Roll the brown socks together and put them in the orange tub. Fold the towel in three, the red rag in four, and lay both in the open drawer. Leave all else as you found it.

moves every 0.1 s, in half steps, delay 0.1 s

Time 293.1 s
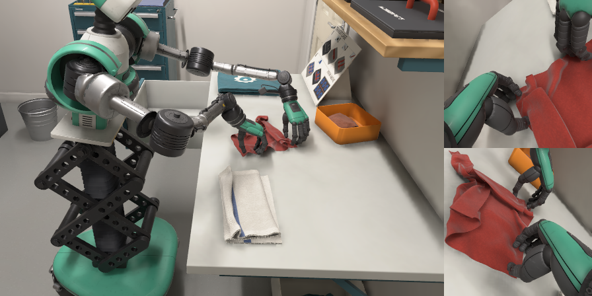C531 R530677545503600501596497526029t514522624i521566625m504567625r487566622l473569609e470616459 L567677564500600500462500593042t515482625i521425626m504425625r487424621l472422609e482622612

Rt500505500i500495500r500495500l500495500
Rt500505500i500494500m500495500r500494500l500495500 Lm501499501
Rt500505500i500494500m500495500r500494500l500495500
Rt500505500i500494500m500495500r500494500l500495500
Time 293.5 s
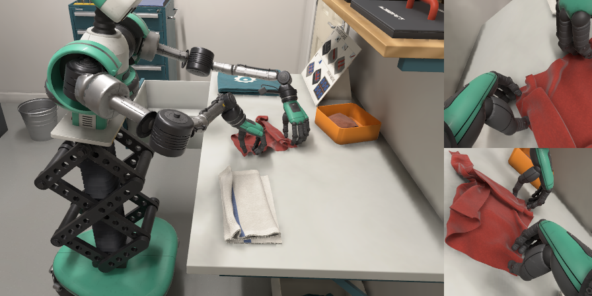C531 R530677545503600501596497526019t515526624i521559626m504561625r487559622l473562609e470616459 L567677564500600500462500593042t515482625i521425625m504425625r487424621l472422609e482622612

Rt501506500i500494500m500495500r500494500l500495500 Li500498501
Rt501506500i500494499m500495500r500494500l500495500 Lm500499501
Rt501506500i500493498m500495500r500494500l500495500 L500510500
Rt500506500m500495500l500495500 L500510500m499499500
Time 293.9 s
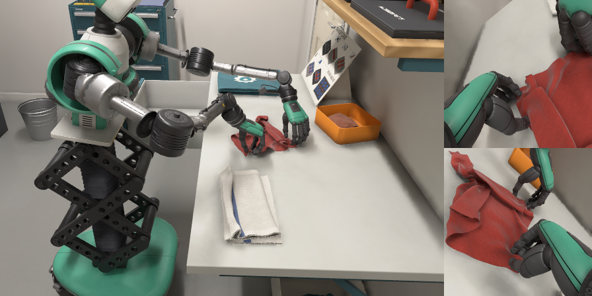C531 R530677545504600501596496526007t515532624i521552626m504554625r487551622l472555609e470616459 L567677564500600500462500593042t515482625i521425626m505425626r487424621l472422609e482622612

Rt500506500m500495500l500495500
Rt500502500i500498500 Li500497500
Rt502519494i499491497m501495498
Rt505535484i498482492m501491495
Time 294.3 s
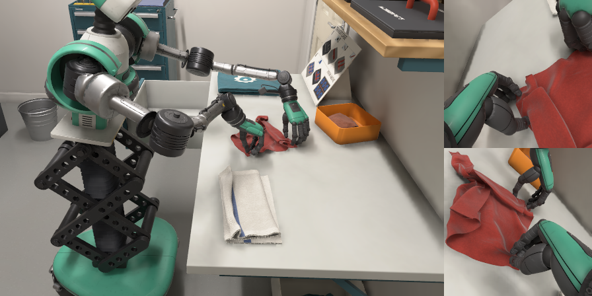C531 R530677545504600501596496526000t514535625i521550625m503549626r487547622l472550609e470616459 L567677564500600500463500593042t515482625i521425626m504424625r487424621l472422609e482622612

Rt507545474i497475487m502488493
hold
Rt507544474i497474486
Rm503490494 Li500496500
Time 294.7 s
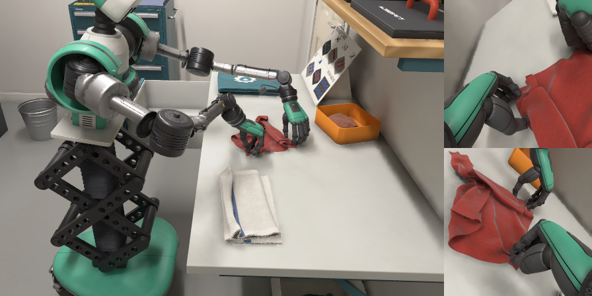C531 R530677545504600501596496526000t515538624i521550626m503546624r487547622l472549609e470616459 L567677564500600500463500593042t515482625i521425625m504425625r487424621l472422609e482622612

R500504498
R494496496500500504500
R488484494498500506500
R482478495
R476480493498498504500 Lm500499501
